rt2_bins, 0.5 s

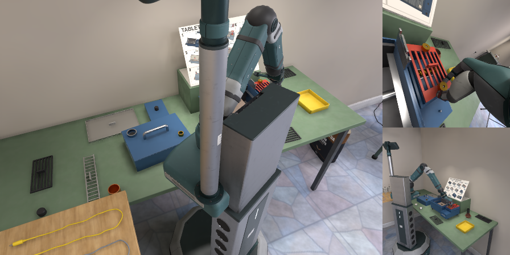R 134 -575 156, -2 -1 -100, 13 -99 1, 15, tips 15 25 124, 15 66 126, 7 45 70. Base. Camera -328 499 960, 52 -51 -69, -72 -69 -3

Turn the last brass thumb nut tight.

0 128 128 128 128 128 128 255 121 139 127 136 118 127 128 128 128 128 128 128
